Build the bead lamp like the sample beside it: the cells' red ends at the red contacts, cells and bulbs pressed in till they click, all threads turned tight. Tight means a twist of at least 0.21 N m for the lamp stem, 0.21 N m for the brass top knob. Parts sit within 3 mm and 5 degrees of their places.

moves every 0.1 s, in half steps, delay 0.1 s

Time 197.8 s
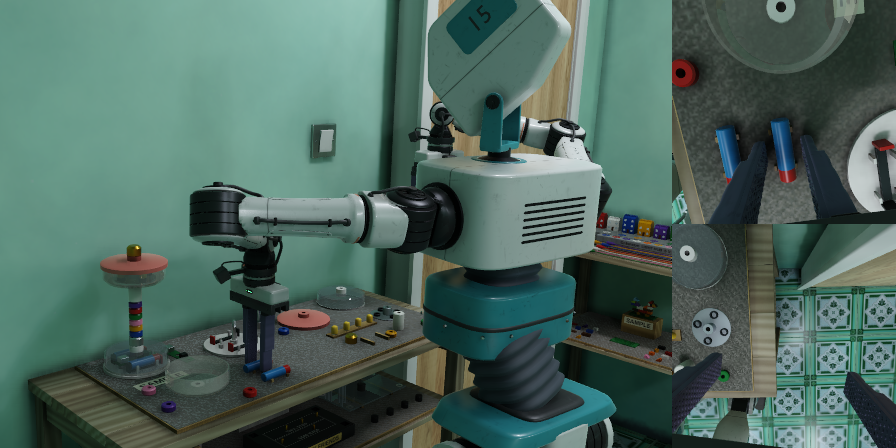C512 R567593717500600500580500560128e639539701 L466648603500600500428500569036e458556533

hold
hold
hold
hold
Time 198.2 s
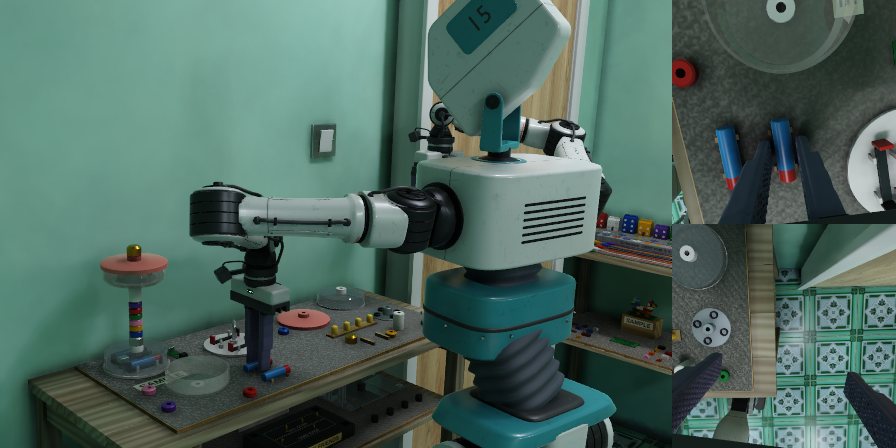C512 R567593717500600500580500560128e639539701 L466648603499600500428499569017e458556533

hold
hold
L500490502
L500480502500494500500
L498468504500474500500
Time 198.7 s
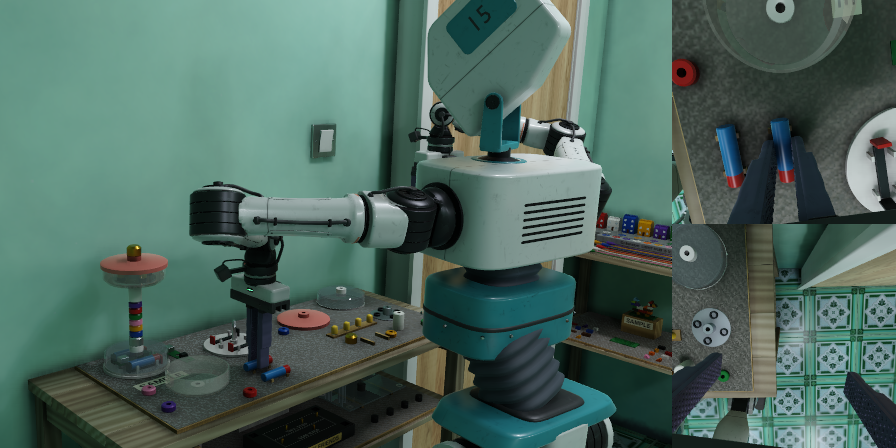C512 R567593717500600500580500560128e639539701 L466647604499600500427500569017e458556533

L494462510500454500500
L493464514500432498500
L491468518500416500500
L491468520500410500500e497488520
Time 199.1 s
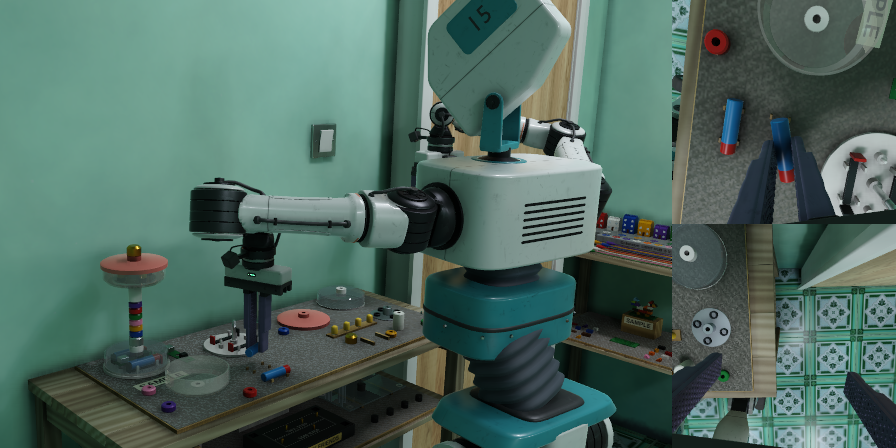C512 R567593717500600500580500560128e639539701 L465639606500600500406500533017e458555533

L493470520500408500500e497484520
L491470520500408500500e497486518
L491470520500408500500e499484514
L491470520500408500500
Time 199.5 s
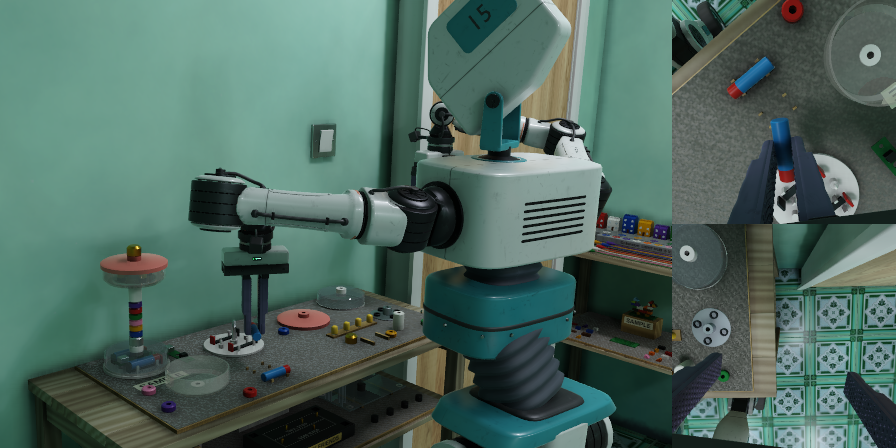C512 R567593717500600500580500560128e639539701 L463632611500600500407500464017e457552537

L491470520500408500500
L491472520500408500500
L491478522500408500500
L487486529500408502500
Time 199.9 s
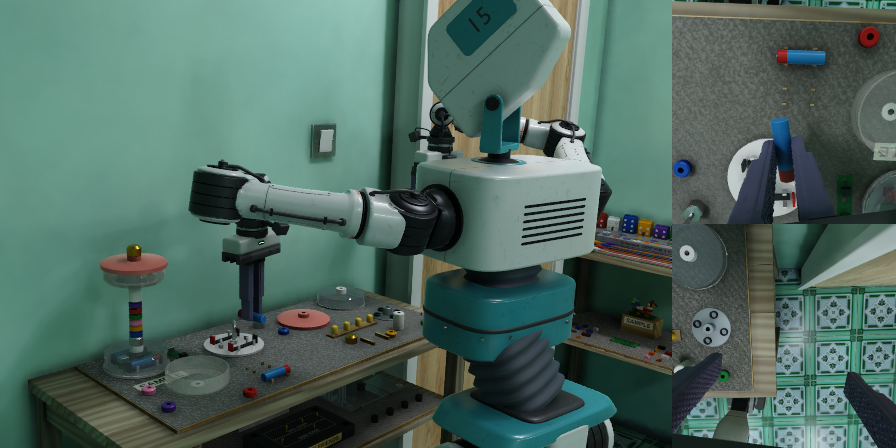C512 R567593717500600500580500560128e639539700 L461626615501600500453500412017e457549540

L487494531500408500500e497484532
L487502533500408500500
L485508533500408502500
L487516529500408500500
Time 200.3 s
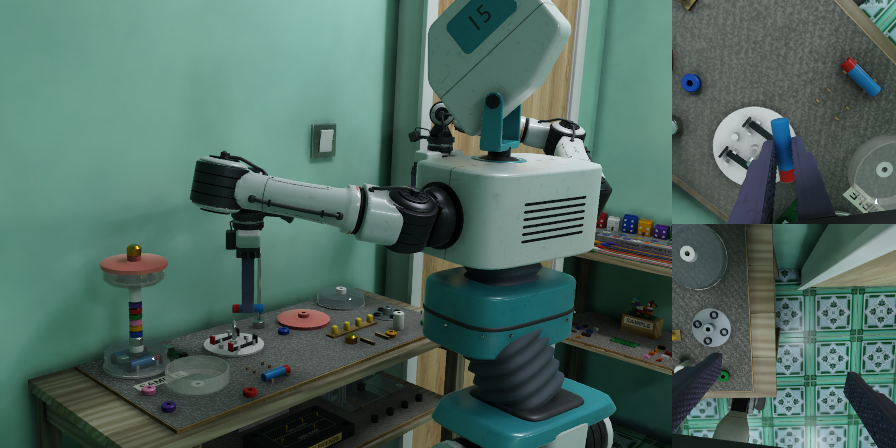C512 R567593717500600500580500560128e639539701 L458625622500600500521500402017e456546547

L487520527502414500500
L491526520502432500500
L495528514500452502500e501498520
L496524508500474502500
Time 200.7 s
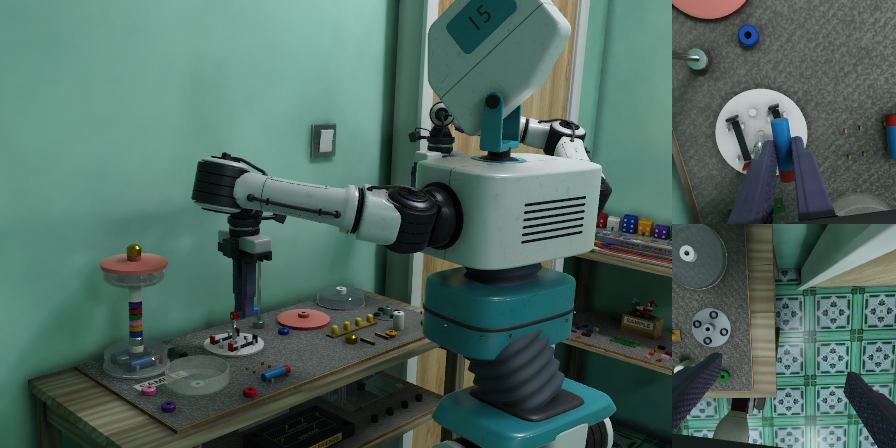C512 R567593717500600500580500560128e639539701 L456630627500600500572500430017e455548553

L498516504500492500500
hold
L500504498500500500500
hold
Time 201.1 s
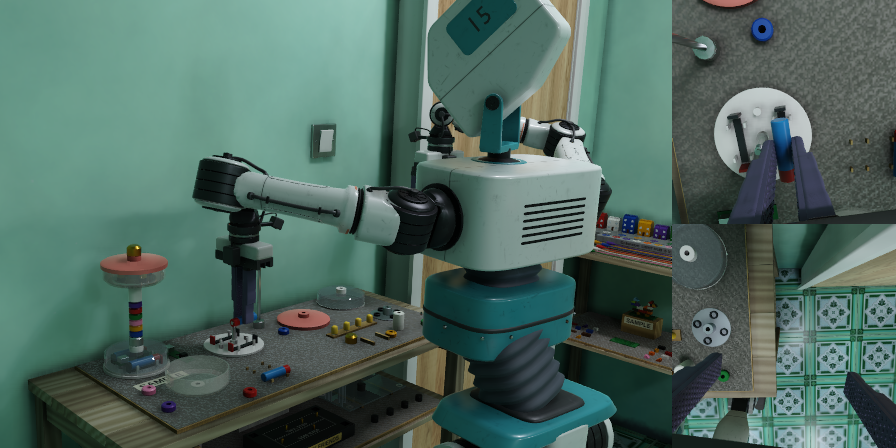C512 R567593717500600500580500560128e639539700 L456633628500600500577500436017e456548555

hold
L500502500
L500510498500498500500
L500526498
L500540498
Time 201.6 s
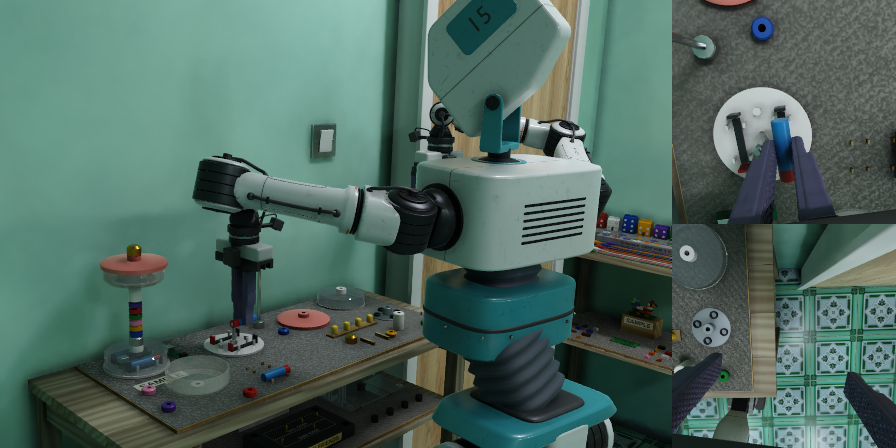C512 R567593717500600500580500560128e639539700 L456635628500600500577500436017e455548555

L500544500
L500540500
L500532500
L500524500
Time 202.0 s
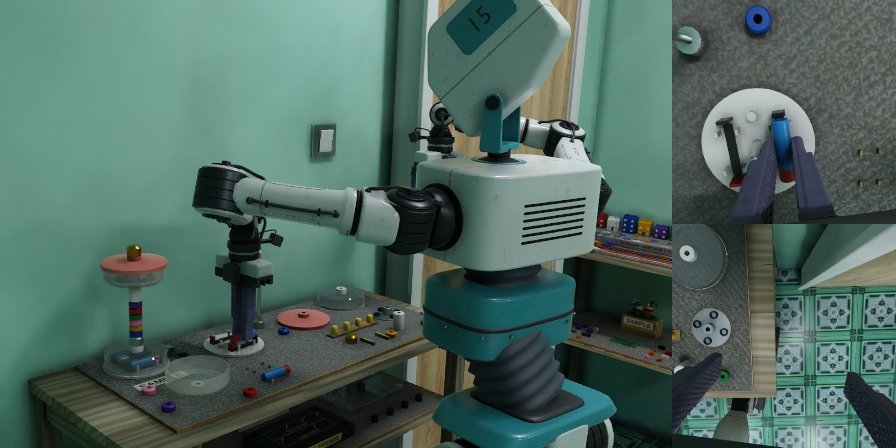C512 R567593717500600500580500560128e639539700 L456644627500600500577500437017e455551557

L500526500
L500522500
L500516500
L500512500
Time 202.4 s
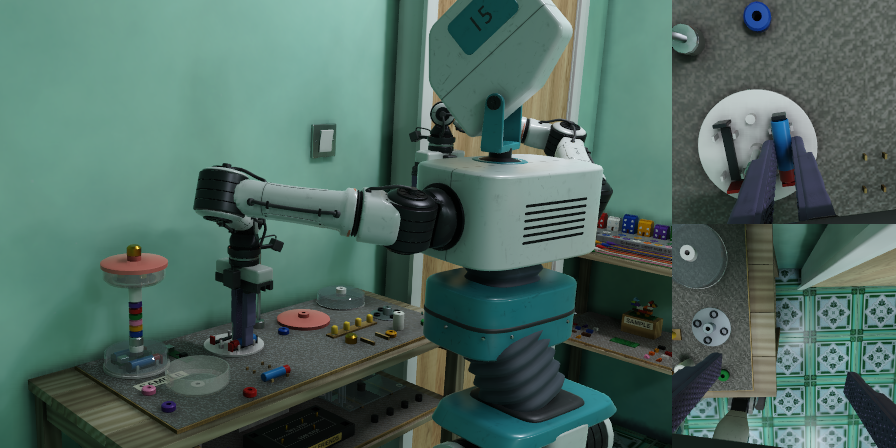C512 R567593717500600500580500560128e639539700 L455646628500600500577501437017e455552557

L500506500
L500502500
hold
hold
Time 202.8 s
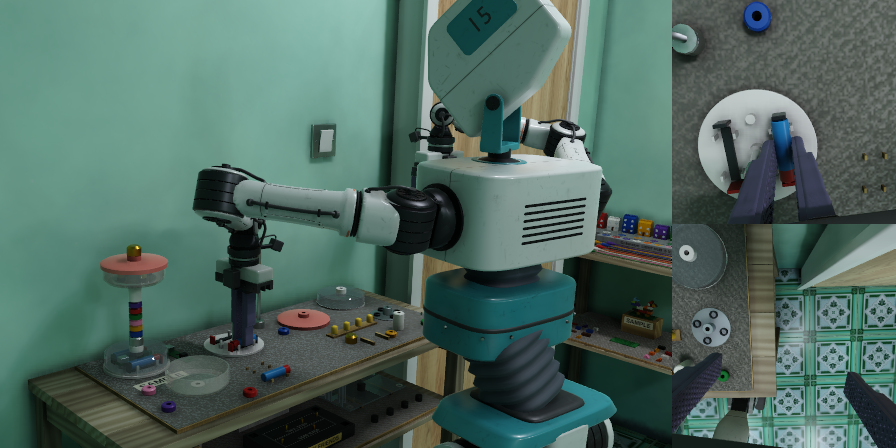C512 R567593717500600500580500560128e639539700 L455646628500600500577500437017e455552557

L500502500500500500510
L500502500500500500507
hold
hold
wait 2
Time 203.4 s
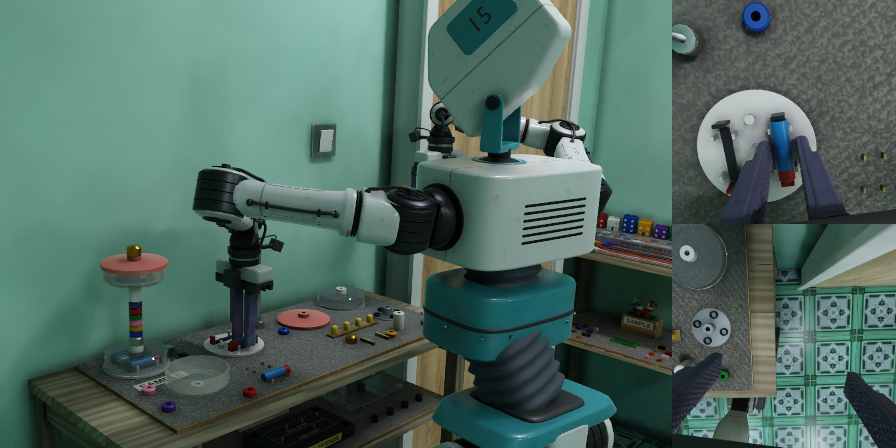C512 R567593717500600500580500560128e639539700 L456646628500600500577500437024e455552557

L500500500
L500492500
L500480500
L502460496
L506446490500502500500
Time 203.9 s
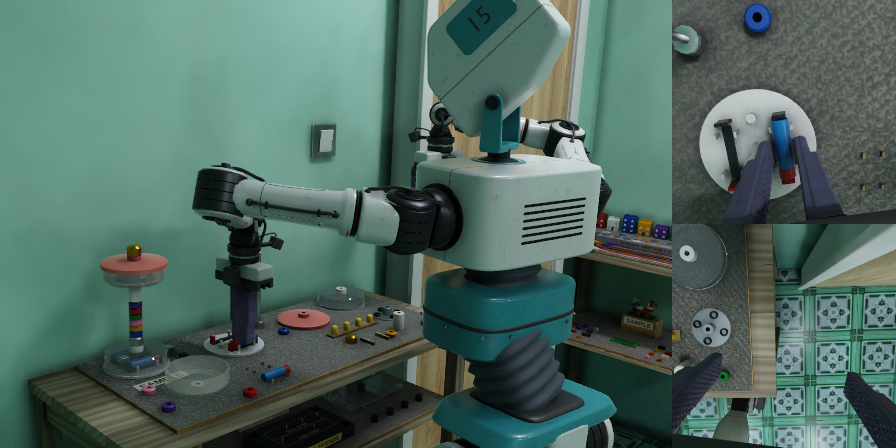C512 R567593717500600500580500560128e639539700 L456644628500600500577500437024e455552557

L519450469500504498500
L534466449500504498500e504488446
L543484430500504500500e507496432
L551496418498506500513
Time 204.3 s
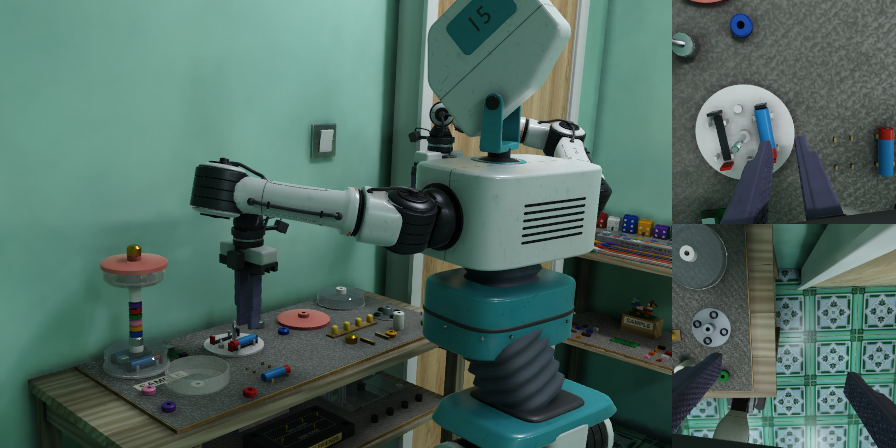C512 R567593717500600500580500560128e639539701 L460634621500600501576500435024e456549548

L553502414498506500500
L551502416
L545508426500504498500
L536516443498504498500
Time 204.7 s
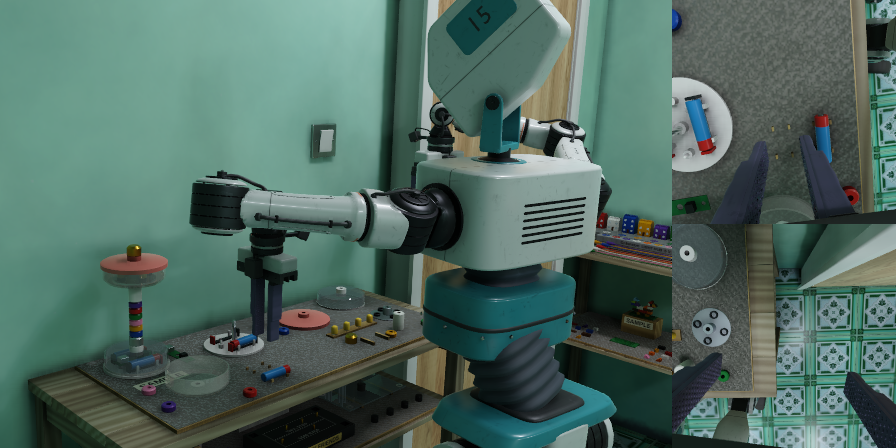C512 R567593717500600500580500560128e639539701 L471633603499600501574501432037e459553529

L523520465
L509518484
hold
L500504500500502500500
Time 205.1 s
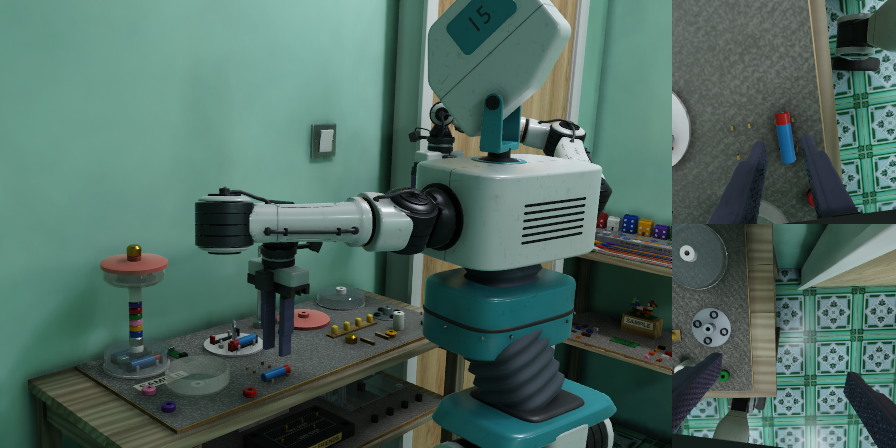C512 R567593717500600500580500560128e639539700 L476637594500600500572500431037e462557521

hold
hold
L500508500
L500520498
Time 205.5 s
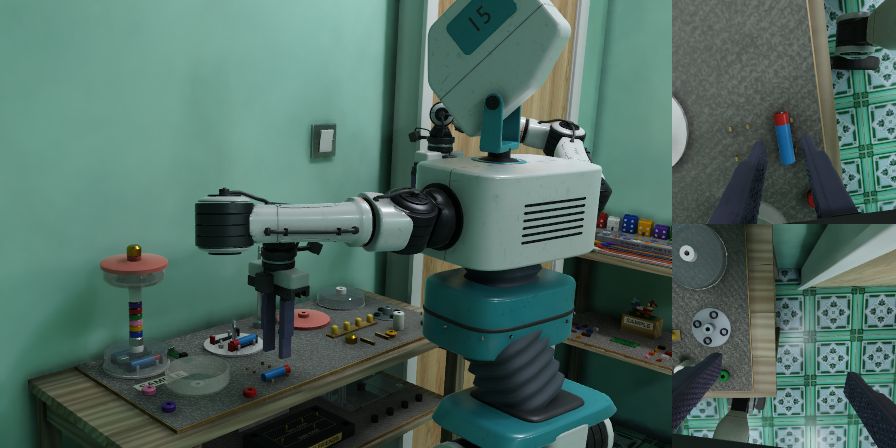C512 R567593717500600500580500560128e639539701 L476637594500600500572500430037e462557521

L500536500
L500546500
L500540500
L498528500
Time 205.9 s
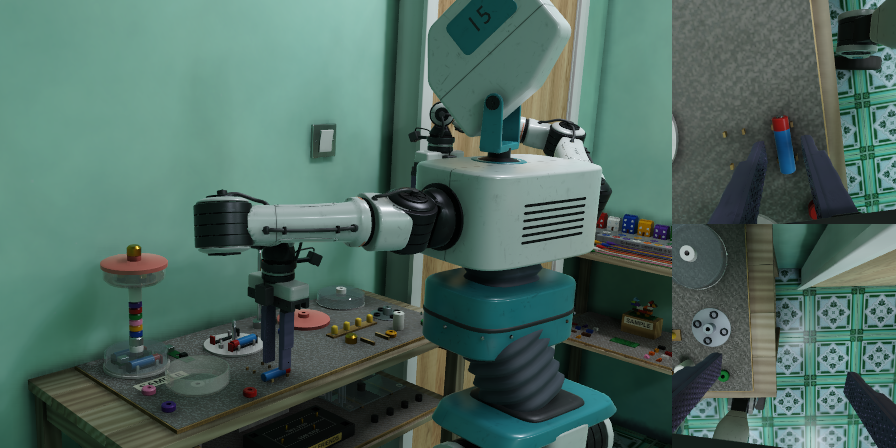C512 R567593717500600500580500560128e639539700 L476645594500600500572500430037e461558523

L500514500
hold
hold
L500500500500500500464
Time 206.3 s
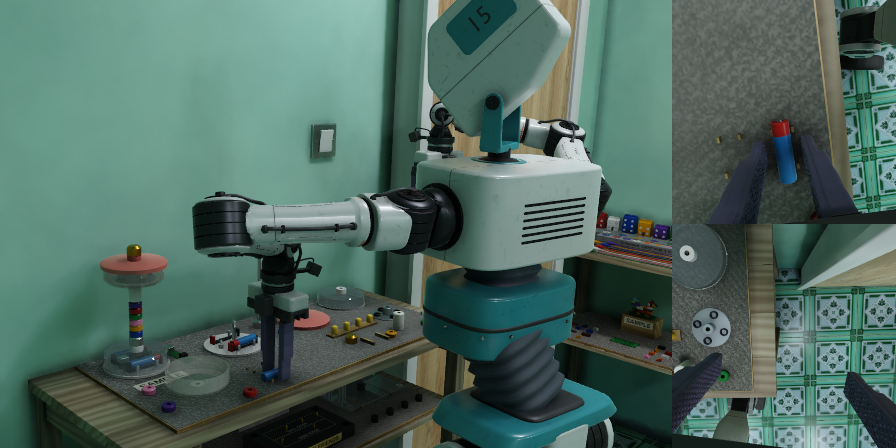C512 R567593717500600500580500560128e639539700 L476648594500600500572500430037e461558524

hold
hold
hold
hold
hold
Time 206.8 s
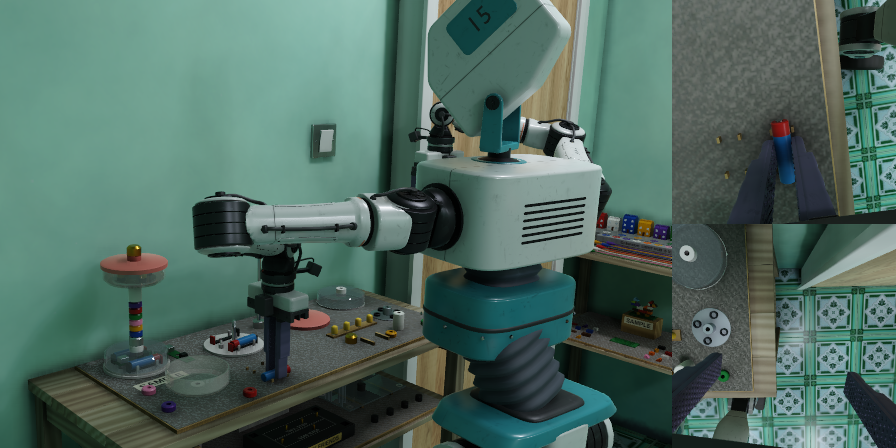C512 R567593717500600500580500560128e639539700 L476648594500600500572500430017e461558524

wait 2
L498490500500502500500
L496480504500508500500
L490466512500528500500
L483458525500550500500
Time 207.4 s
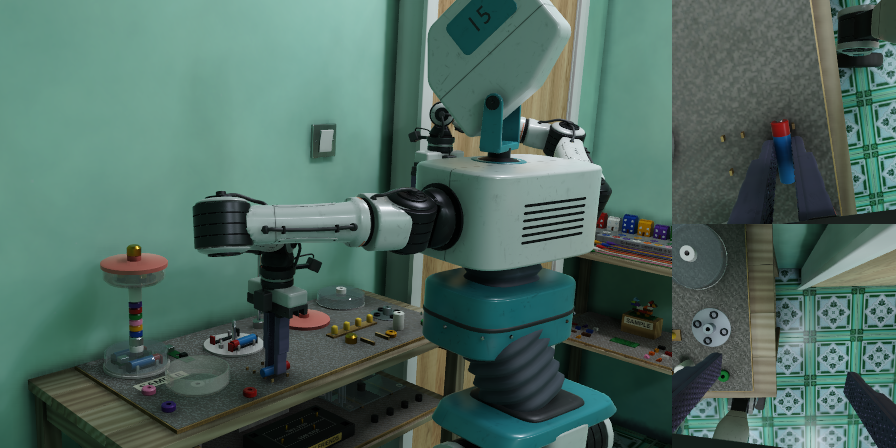C512 R567593717500600500580500560128e639539700 L476645594500600500568500426017e461558524

L475458533500574500500
L470460539500590500500
L468460543500596500500
L468462545500598500500e490476540
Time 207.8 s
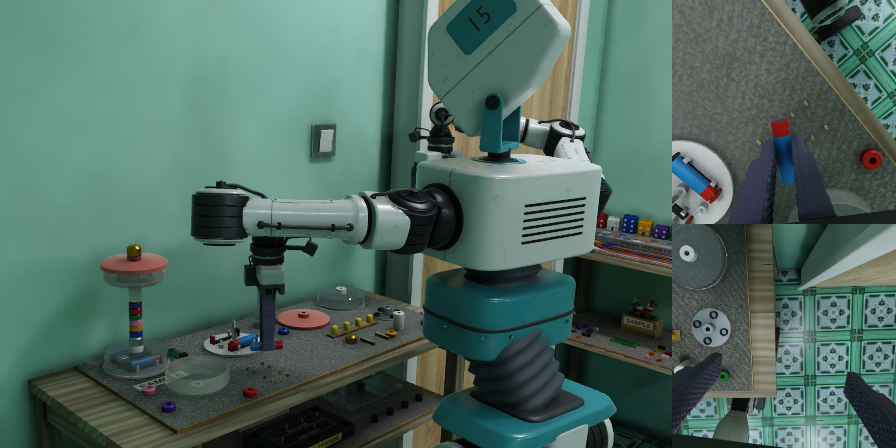C512 R567593717500600500580500560128e639539700 L470636602500600500515500401017e459555528

L468464545500598500500e490476540
L466462543500598502500e492482540
L466468543500598502500e494482538
L466474547502598500500e496482540
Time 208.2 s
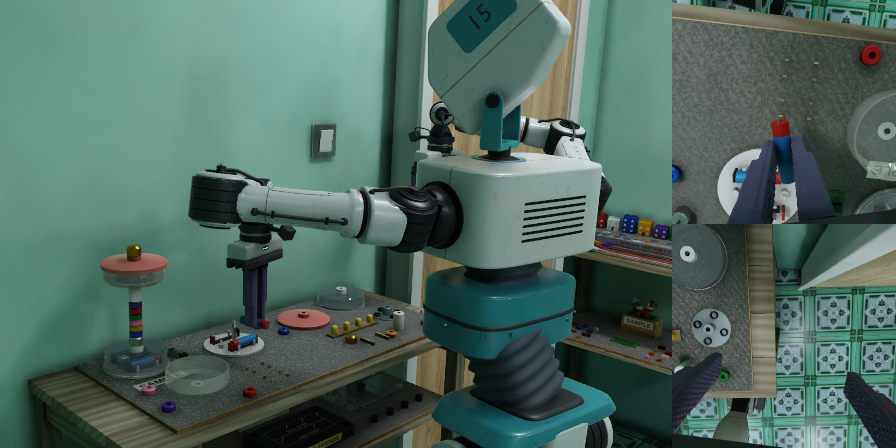C512 R567593717500600500580500560128e639539701 L463628612500600499443499418017e457550537

L464484549502598500500
L462494552502598502500
L462502552500598502500
L460508552500598500500
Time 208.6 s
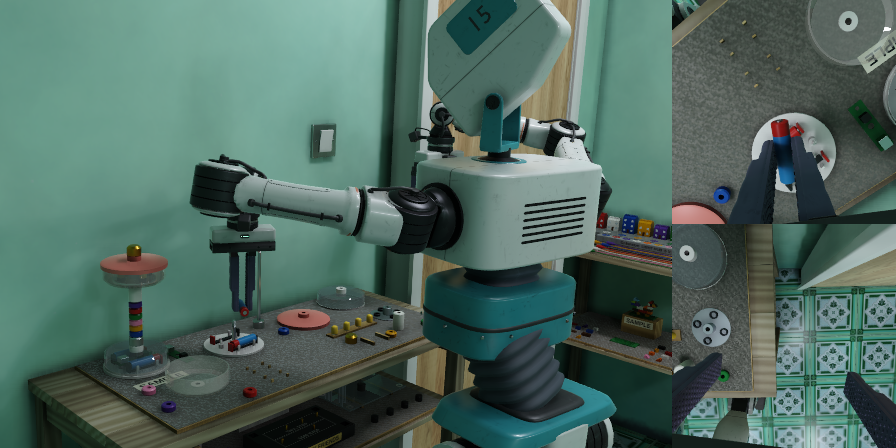C512 R567593717500600500580500560128e639539701 L455625623500600500402500478017e456548547

L462514550500596500500
L464520547502592502500e500506552
L472526539502576502500e502506542
L479530527502554502500
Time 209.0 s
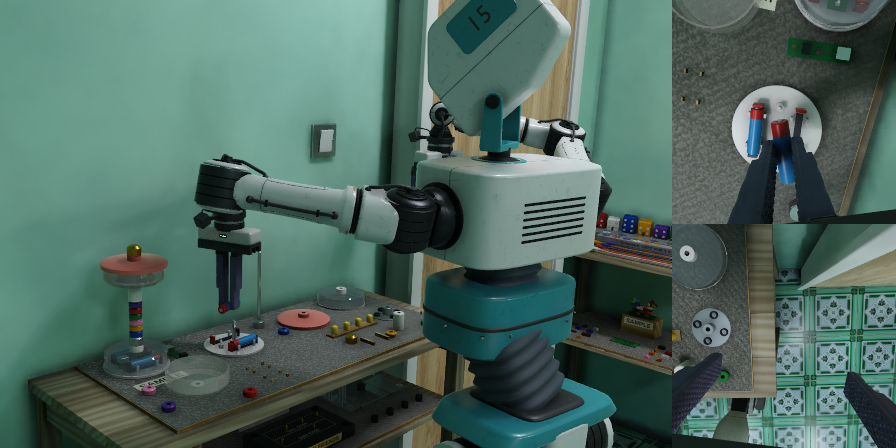C512 R567593717500600500580500560128e639539701 L446629634500600500412500547017e455549559

L489526514500530500500
L496518504500512500500
L500508500
hold
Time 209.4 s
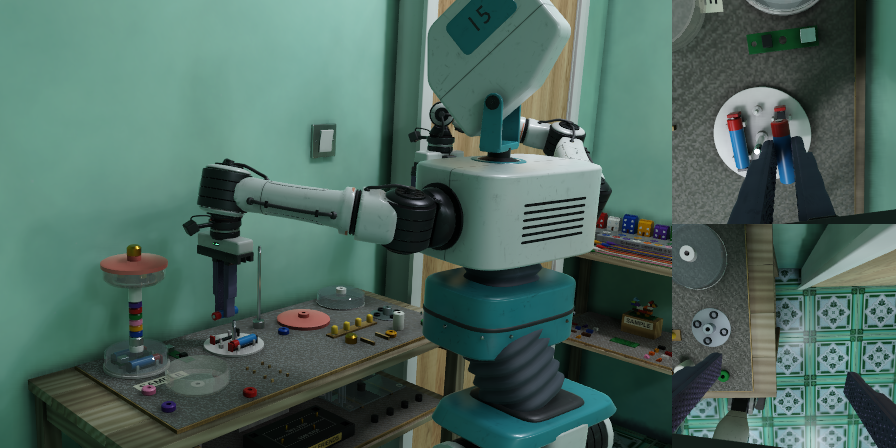C512 R567593717500600500580500560128e639539700 L444634637500600500423500563017e456552564

hold
L500506500500502500500
L500514500
L500528500500502500500
L500540500
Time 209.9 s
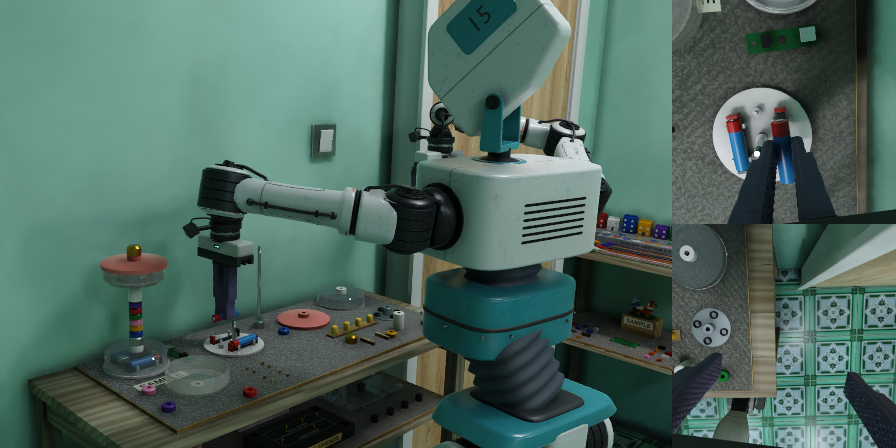C512 R567593717500600500580500560128e639539700 L444635637500600500423500564017e455552564

L500544500
L500536502
L500530500
L500524500
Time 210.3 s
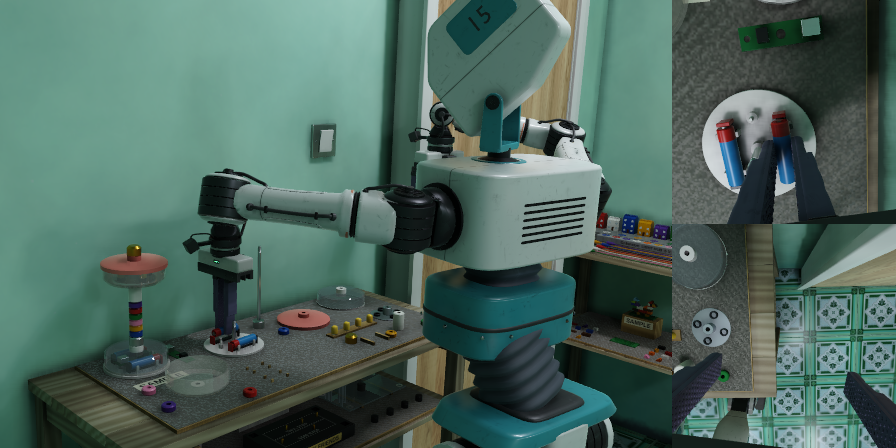C512 R567593717500600500580500560128e639539701 L444644637500600500424500564017e455556566

L500524500
L500520500
L500516500
L500512498
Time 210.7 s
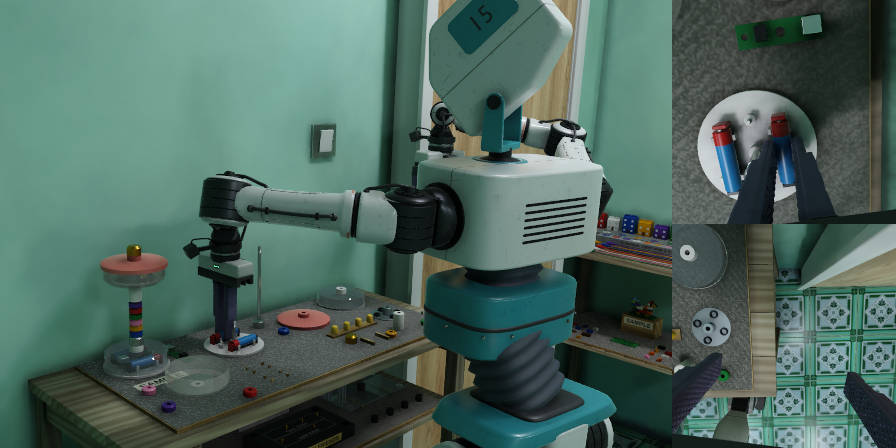C512 R567593717500600500580500560128e639539701 L444646637499600500424500564017e455557566

L500506500
L500502500
hold
hold
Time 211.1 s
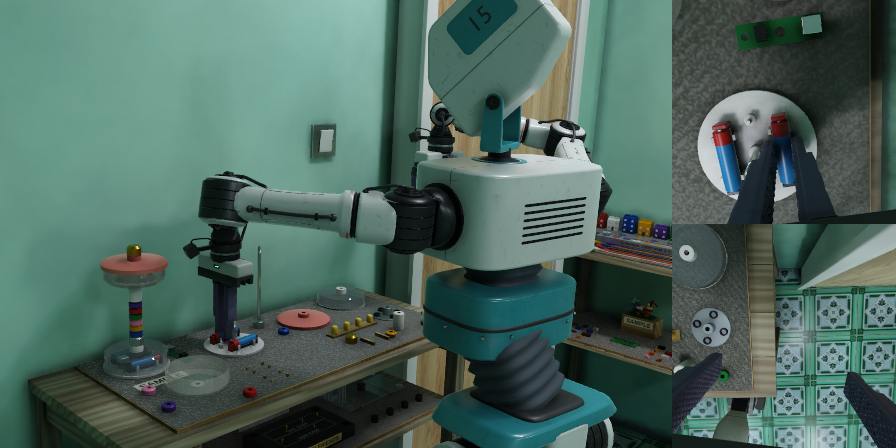C512 R567593717500600500580500560128e639539701 L444646637500600500424500564017e455557566

L500502500500500500510
L500502500500500500507
hold
hold
hold
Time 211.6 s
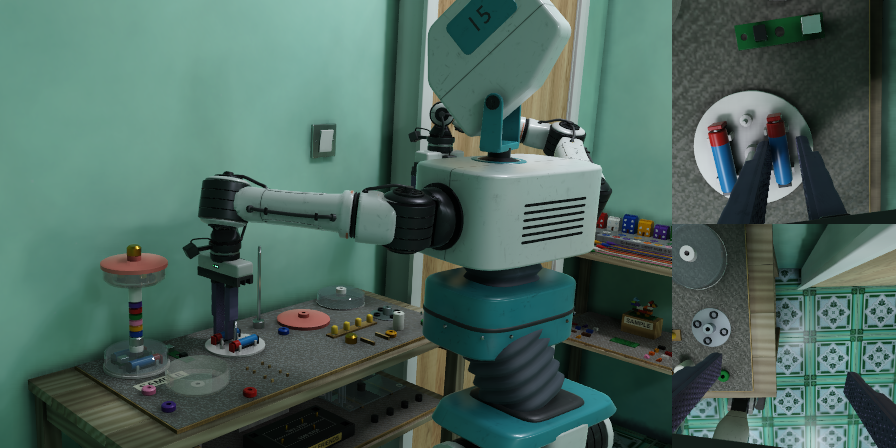C512 R567593717500600500580500560128e639539700 L444646637500600500424500564027e455557566

hold
L500496500
L500486500
L496474496498508502500
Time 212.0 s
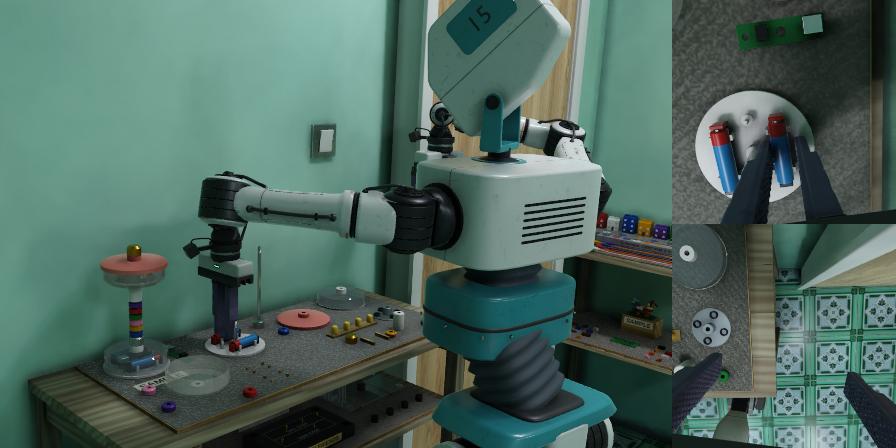C512 R567593717500600500580500560128e639539700 L444645637500600500424500564024e455557566

L491464486494522506500
L483464477490540512500
L475470465485558521500e502472488
L468476457483570527500
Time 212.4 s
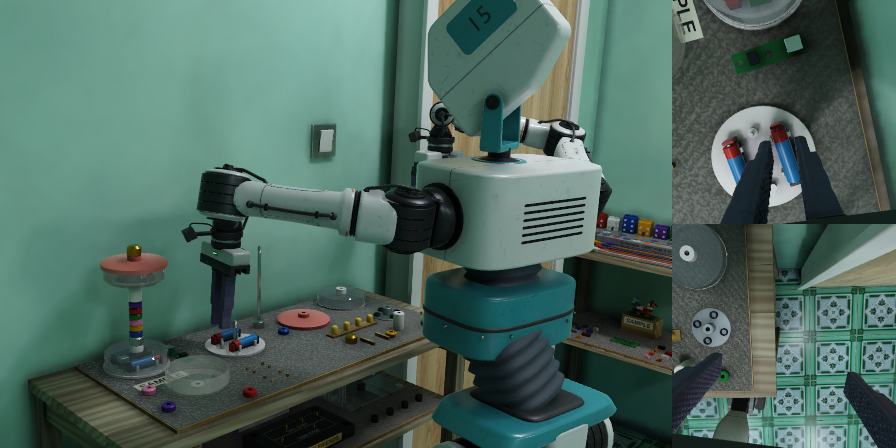C512 R567593717500600500580500560128e639539701 L442638633492600495440499580024e455554564

L464476457487576529500
L462480459491578532506
L462486461495578534500
L465494463499576532500
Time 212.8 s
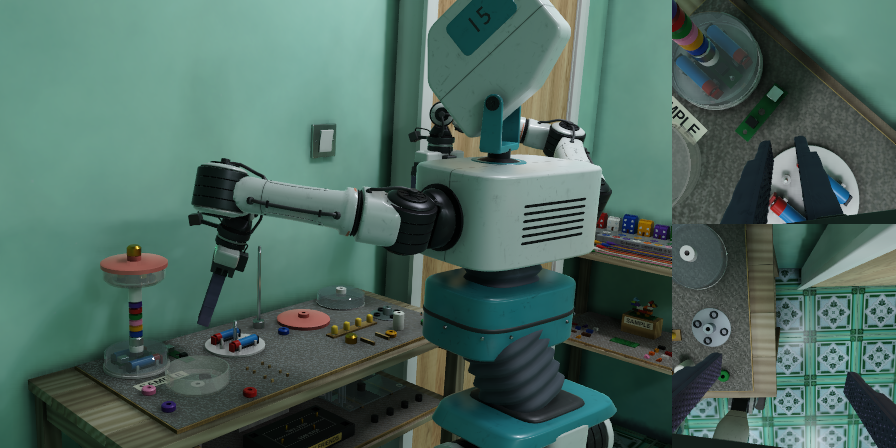C512 R567593717500600500580500560128e639539700 L434633624466594500496499600024e455550554

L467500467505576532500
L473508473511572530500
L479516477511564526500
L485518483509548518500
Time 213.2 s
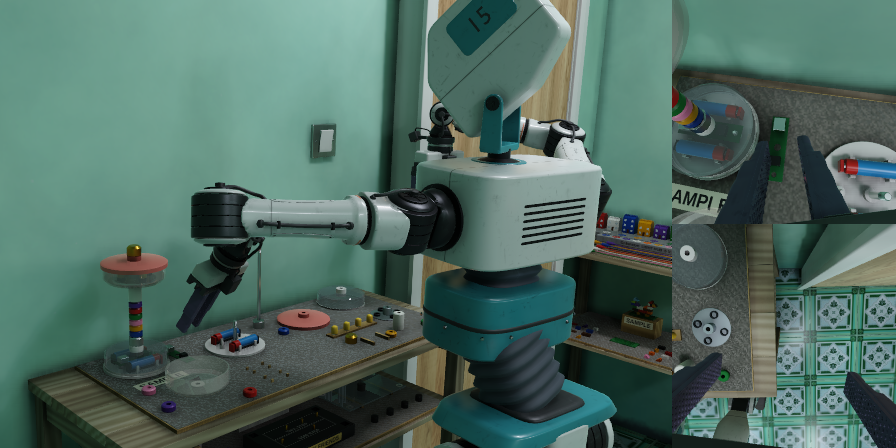C512 R567593717500600500580500560128e639539700 L427634617452583528550499587030e459556529

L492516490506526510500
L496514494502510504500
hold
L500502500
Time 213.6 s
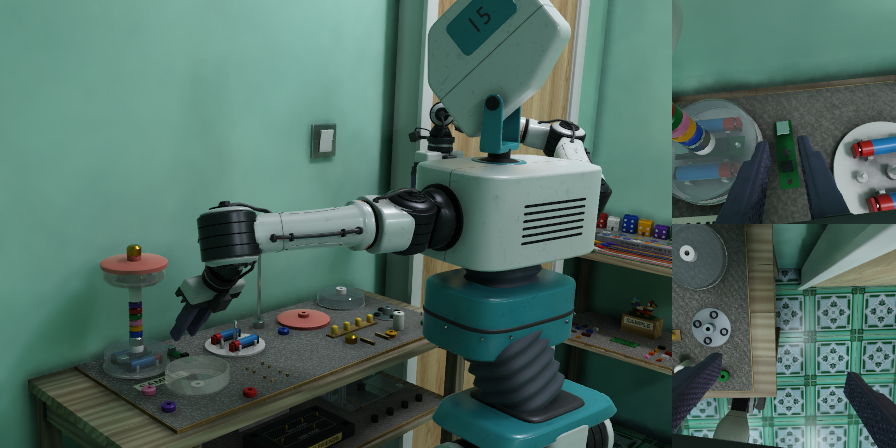C512 R567593717500600500580500560128e639539700 L425637615453579540565500576030e464561517

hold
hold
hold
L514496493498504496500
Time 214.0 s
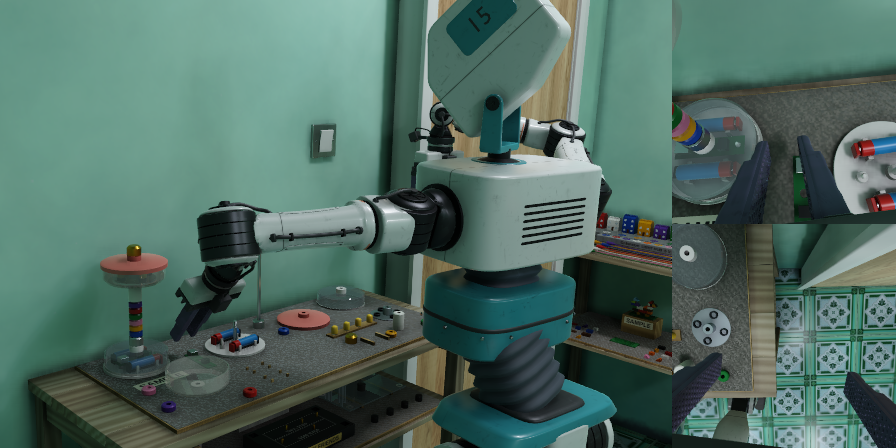C512 R567593717500600500580500560128e639539700 L426637615453579540565500576030e464561517

L529494485494508492500
L543494478490512488500
L553498474487514486500
L539504480490510490500
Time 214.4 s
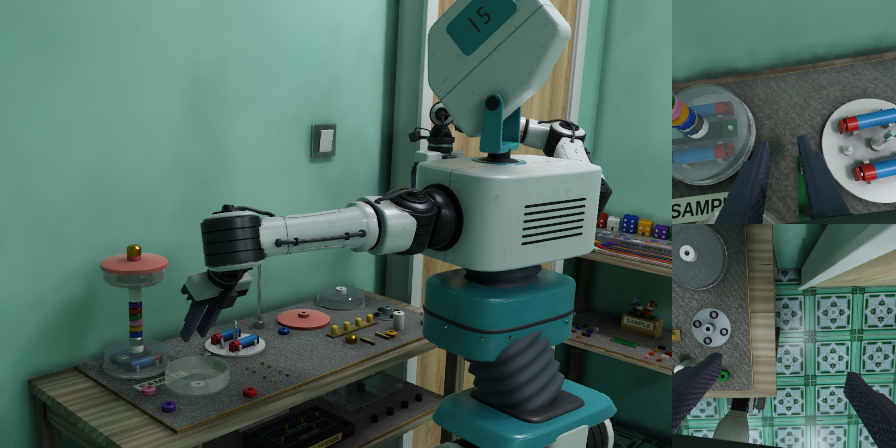C512 R567593717500600500580500560128e639539700 L433636611461584538570500571030e466561514

L520510489494504494500
hold
L502504500
hold
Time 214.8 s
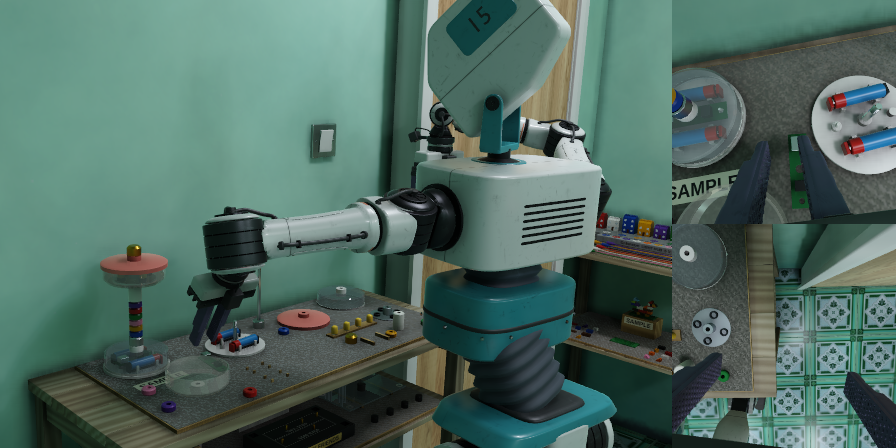C512 R567593717500600500580500560128e639539700 L437637609466587536572500569030e467562512

hold
L504500498494502494500
L512500494483504485500
L522496487471506473500
L531494483461506464500
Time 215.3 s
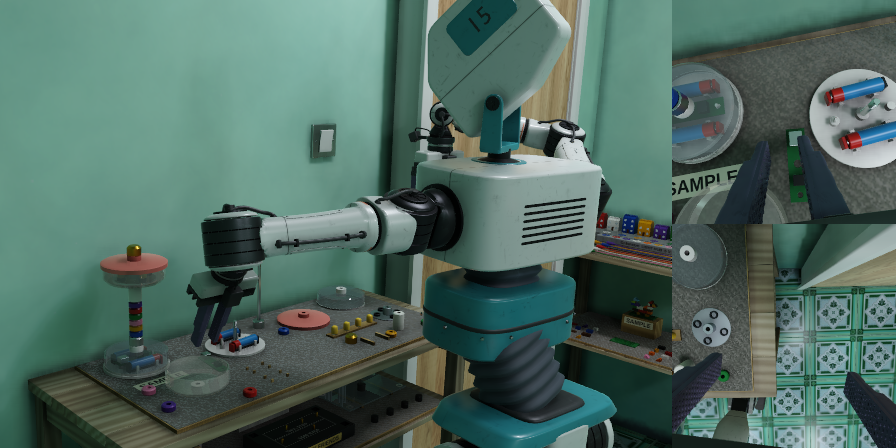C512 R567593717500600500580500560128e639539700 L438638608471590531573500568030e466561514

L531498483459506464500
L527504485465506469500
L518508491477504481500
L508510496490502492500
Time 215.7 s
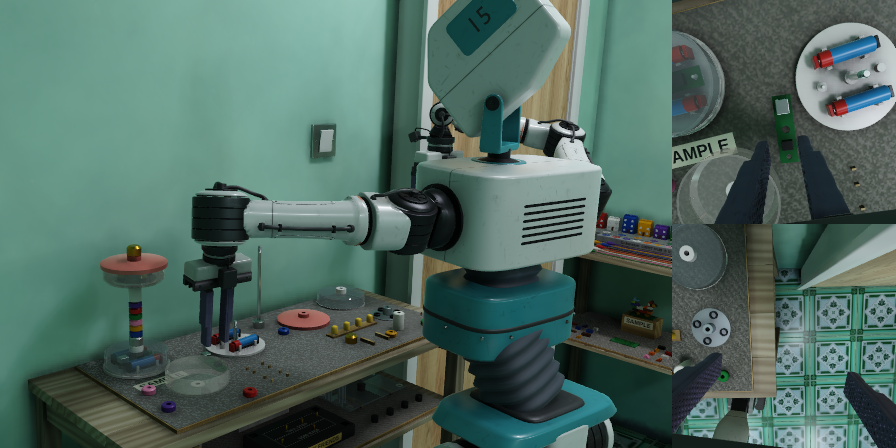C512 R567593718500600500580500560128e639539700 L445637605497600505576500564030e459555529

L504508498
hold
hold
hold
